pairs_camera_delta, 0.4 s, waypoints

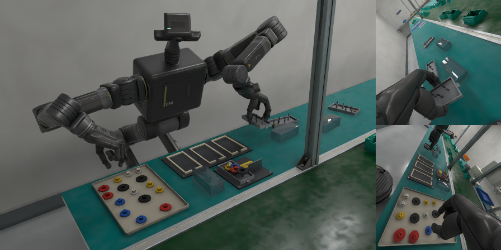R -220 116 1048, 7 90 42, 98 -14 14, 9, tips 15 30 124, 15 64 126, 6 44 74, -10 40 66, -22 39 59. L 274 -23 1373, 3 91 41, -88 22 -42, 53, tips 15 -13 124, 24 -81 126, 7 -81 125, -10 -42 56, -22 -41 51. Base. Camera 661, -7 -90 -43

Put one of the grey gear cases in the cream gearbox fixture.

R: position x=+0 y=+0 z=+0 rotation rx=+0.0 ry=+0.0 rz=-0.1 grip=+1 thumb thumb_x=+0 thumb_y=+0 thumb_z=+0 index index_x=+0 index_y=+0 index_z=+0 middle middle_x=+0 middle_y=+0 middle_z=+0 ring ring_x=+0 ring_y=+0 ring_z=+0 little little_x=+0 little_y=+0 little_z=+0 | L: position x=-101 y=+35 z=-52 rotation rx=+0.9 ry=-2.0 rz=-3.0 grip=-14 thumb thumb_x=+1 thumb_y=-22 thumb_z=-4 index index_x=-1 index_y=+12 index_z=-1 middle middle_x=+0 middle_y=+11 middle_z=-2 ring ring_x=+0 ring_y=+0 ring_z=+0 little little_x=+0 little_y=+0 little_z=+0
